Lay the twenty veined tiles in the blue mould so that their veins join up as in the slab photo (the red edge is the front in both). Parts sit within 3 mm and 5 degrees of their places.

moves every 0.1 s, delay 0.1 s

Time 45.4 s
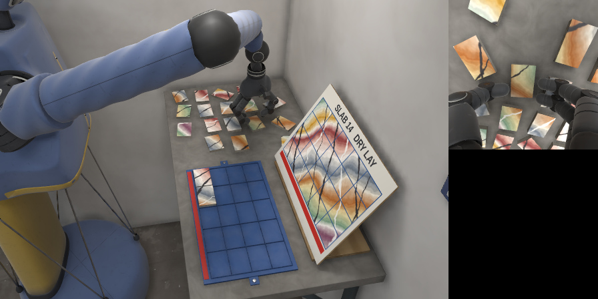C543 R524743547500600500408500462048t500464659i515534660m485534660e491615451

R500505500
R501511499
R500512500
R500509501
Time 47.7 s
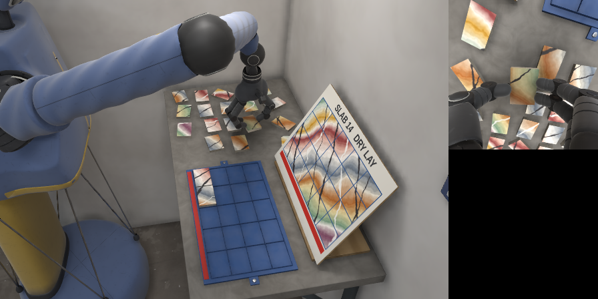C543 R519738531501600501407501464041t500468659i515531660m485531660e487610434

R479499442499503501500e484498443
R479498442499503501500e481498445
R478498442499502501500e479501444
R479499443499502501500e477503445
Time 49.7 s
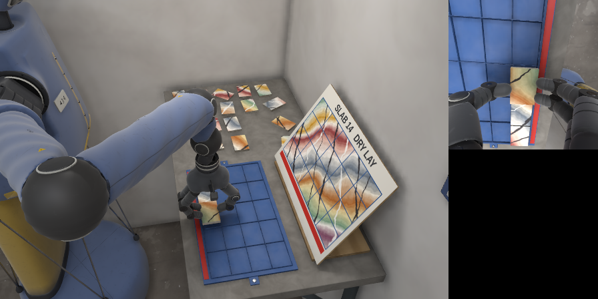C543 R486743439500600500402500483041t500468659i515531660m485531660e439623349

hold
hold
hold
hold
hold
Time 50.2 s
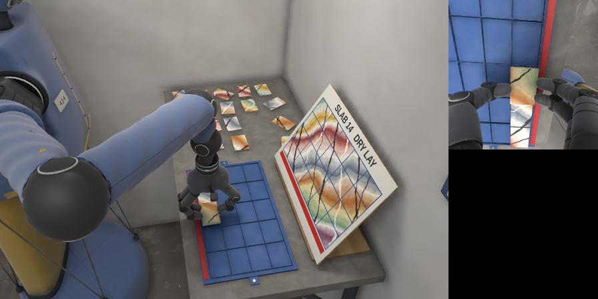C543 R486743440500600500402500483041t500468659i515531660m485531660e439624349

R499501501
R499504501
R498506501
R498507501
R499505501
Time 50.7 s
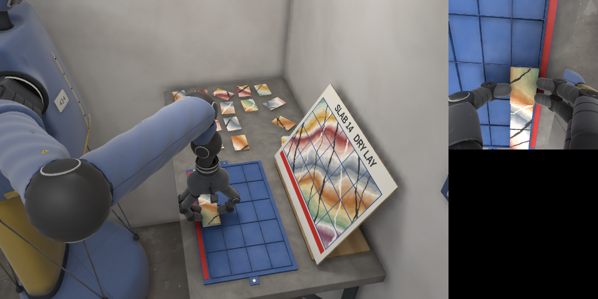C543 R486745440500600500402500483041t500468659i515531660m485531660e440625349

hold
R499500501
R499499501
hold
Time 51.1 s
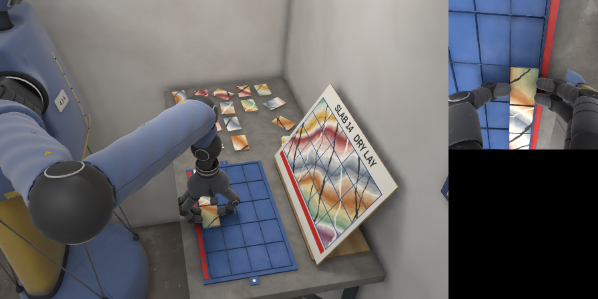C543 R486747440500600500402500483041t500468659i515531660m485531660e441626349

hold
R499499501t500504498i500497499m500497499
Rt500499500i500499500m500499500
Rt500498500i500502500m500502500
Rt500497500i500503500m500503500
Rt500497500i500504501m500504501
Ri500502500m500502500
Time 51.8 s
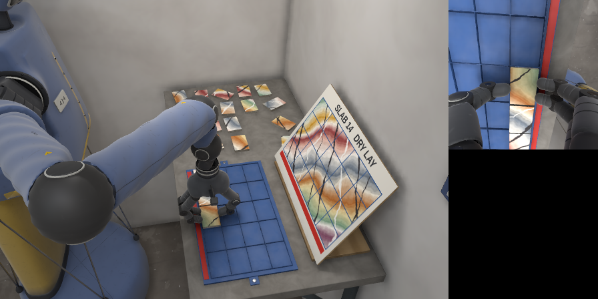C543 R486747440500600500402500483045t500465659i515533660m485533660e441626349

hold
hold
R499495501e497498499
R499490501e495495498
R498483506
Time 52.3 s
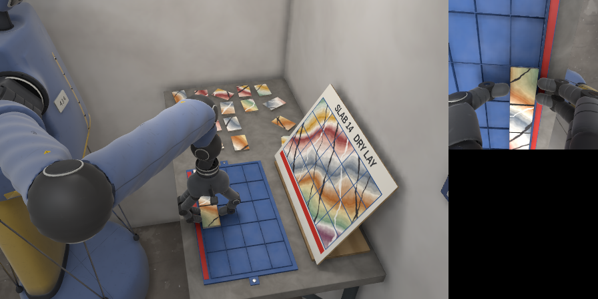C543 R486746440500600500402500483048t500464659i515534660m485534660e441625349

R496478513
R493480526500501500500
R491487541500502500500e521483526
R488494553500502500500e532482539
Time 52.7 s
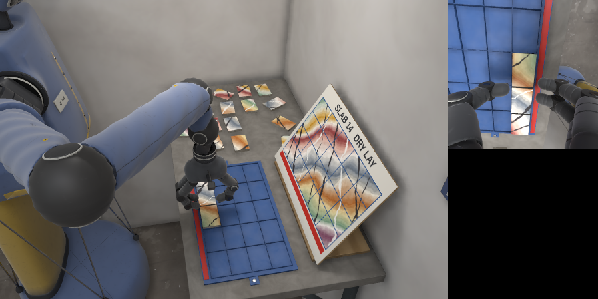C543 R484739448500600500401500484048t500464659i515534660m485534660e442620352

R487497560500502500500e536483544
R486498562500502500500e537486548
R485499562501502500500e535488551
R484499564501502500500e534490553
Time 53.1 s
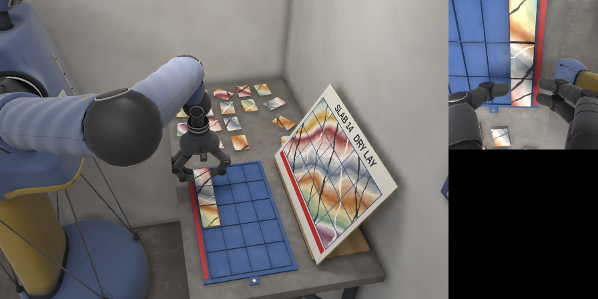C543 R479738473501600499401501487048t500464659i515534660m485534660e458611373

R485499562501502501500e532493555
R485499563501502501500e529495557
R485499563501503500500e526496558
R485499563e523497558
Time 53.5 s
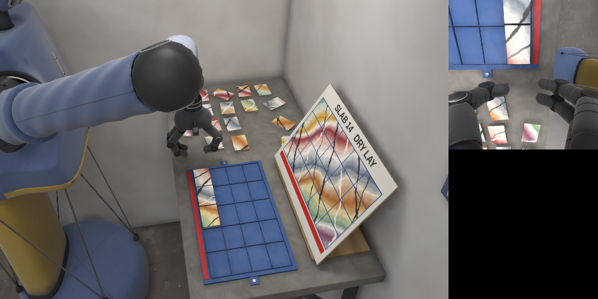C543 R473738500500600499400500490048t500464659i515534660m485534660e473605400

R486499563502502500500e519498558
R485499562501503500500e517500558
R485499562e514502559
R486499562501502500500e510502559
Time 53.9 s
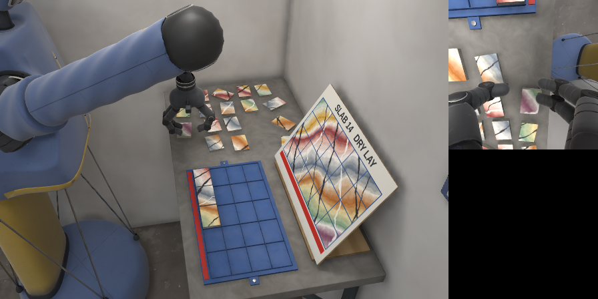C543 R467738527500600499400500494048t500464659i515534660m485534660e482603429

R486499561501502500500e507503558
R486499559501502500500e505505555
R486499555501503500500e503506549
R489500544501503500500e501505539
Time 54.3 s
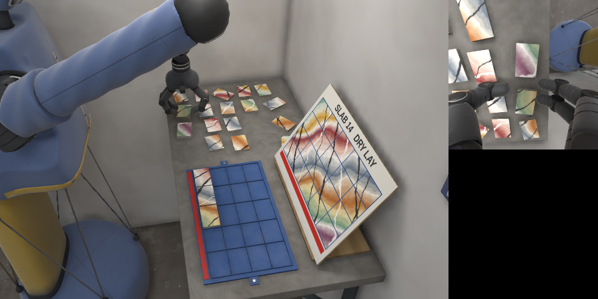C543 R462738553500600499400500497048t500464659i515534660m485534660e485603457

R492501534501502500500e501505529
R494504522501502500500
R497507512501502500500
R498509505
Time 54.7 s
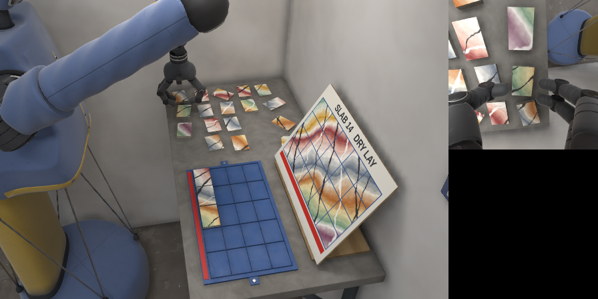C543 R459739566500600499400500501048t500464659i515534660m485534660e485605472

R499509501501501500500
R499507500
R499504501500501499500
hold
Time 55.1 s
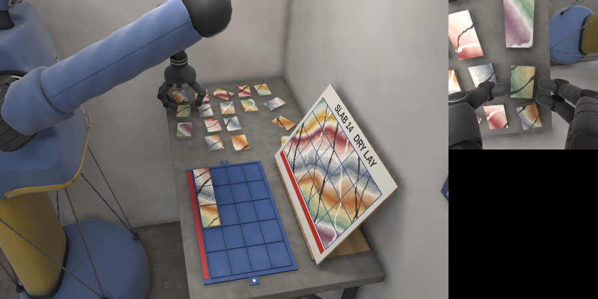C543 R459743566500600500400500502048t500464659i515534660m485534660e487608473

R499499501
hold
hold
hold
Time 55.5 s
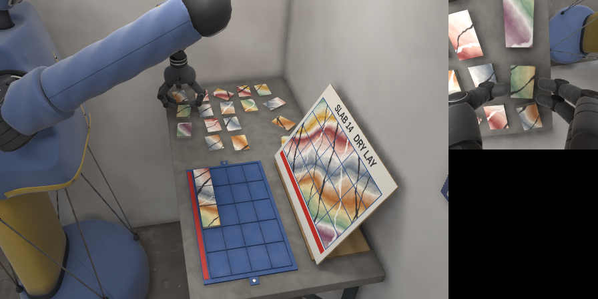C543 R459743566500600500400500503048t500464659i515534660m485534660e487608473

hold
R500505501
R501511501500499501500
R501513501
R500510500
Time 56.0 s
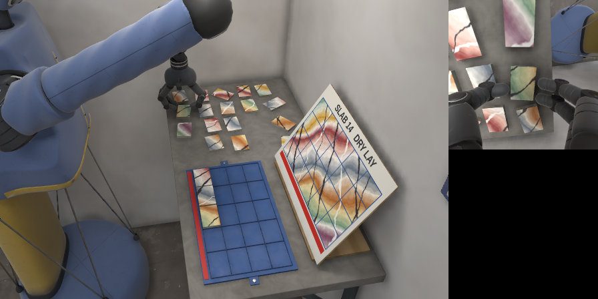C543 R459746566500600500400500502048t500464659i515534660m485534660e488610474

R499505500
hold
hold
R499499501t500504500i500496500m500496500
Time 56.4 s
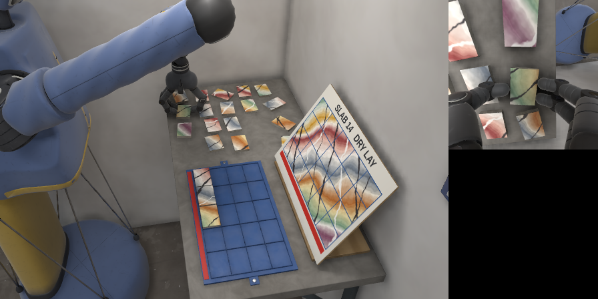C543 R460749566499600500400499502048t500464659i515534660m485534660e489613474

Ri500495500m500495500
Rt500504499i500495500m500495500
Rt500506499i500499500m500499500
Rt500503498i500499499m500499499
Rt500504498i500497499m500497499
R499498501
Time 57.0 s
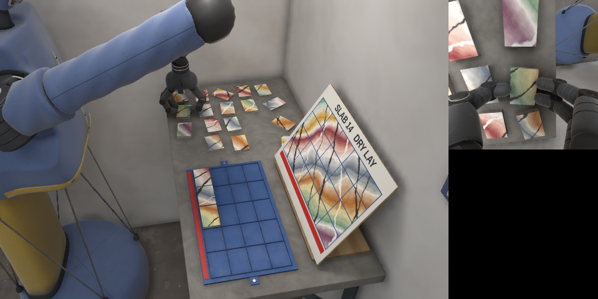C543 R460749566499600500400499502042t500468659i515532660m485532660e489613474

R499493501t500504498i500496499m500496499
R499487499500501499500t500505498e496490496
R500479492500504499500e494484487
R502474483500509500500t500506498i500495498m500495498
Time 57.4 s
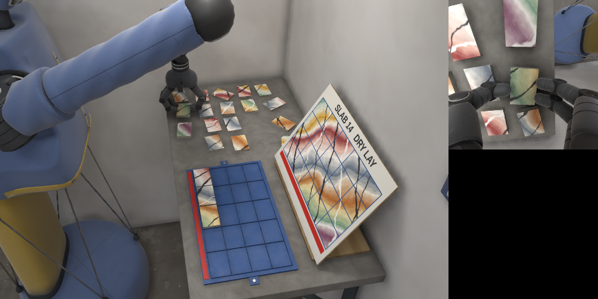C543 R460746566500600500400500503041t500468659i515531660m485531660e488610473

R506479467499516500500
R510488452499523500500t500507497i500494498m500494498
R512495443500528501500e501503438
R513498439500530501500t500508497i500493498m500493498e498504433
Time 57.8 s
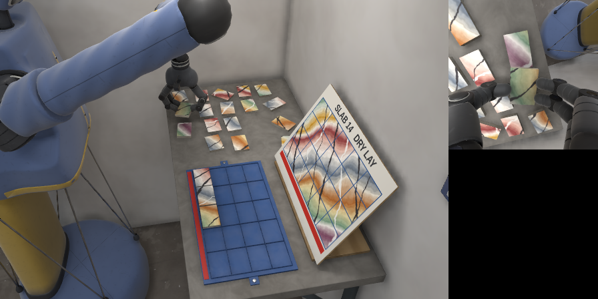C543 R462738552501600500403500526041t500468659i515531660m485531660e487606457

R513499438499531500500e496506432
R513499437499531500500e491506431
R512499438499531500500e488509431
R512499438499531500500e484509431
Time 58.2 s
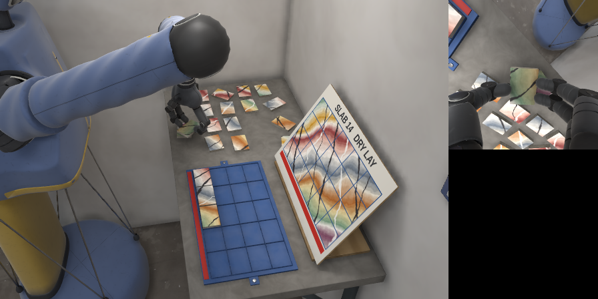C543 R468738524500600501426499567041t500467659i515531661m485531661e484608426

R513499437499531500500e478508432
R513498436499531500500e474511431
R513498437499531500500e471514433
R513499438499530500500e468514437
